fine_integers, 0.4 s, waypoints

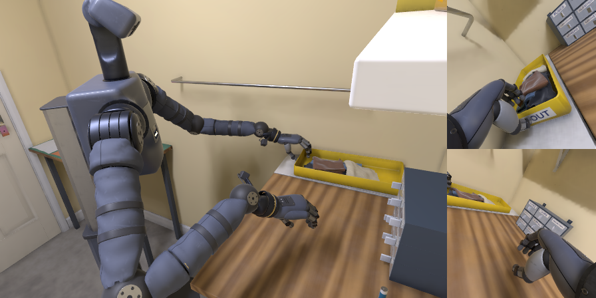R 505 -256 233, 33 18 -93, 94 -2 34, 32, tips 15 24 124, 21 71 125, 4 71 125, -13 70 121, -27 73 109. L 710 177 185, 45 -18 -88, -79 39 -48, 38, tips 15 -20 124, 21 -73 125, 4 -73 125, -13 -73 121, -27 -76 109. Base. Camera 240 -817 768, 11 89 -44, 98 -16 -8
50482,-25615,23282,20876,21176,5569,3175,1467,2383,12396,2142,7056,12534,353,7060,12547,-1267,7036,12132,-2707,7278,10921,70999,17714,18512,-14817,23624,-5821,3796,1544,-2037,12426,2148,-7340,12536,413,-7326,12535,-1298,-7329,12122,-2730,-7577,10939,0,0,0

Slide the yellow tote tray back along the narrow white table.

50447,-25596,23350,21023,21166,5548,3106,1505,2535,12407,2140,7061,12532,356,7066,12544,-1263,6997,12127,-2713,7292,10921,72265,16625,18576,-14819,23606,-5835,3749,1592,-2180,12405,2142,-7251,12532,419,-7239,12529,-1293,-7243,12116,-2741,-7503,10938,-35,0,-3
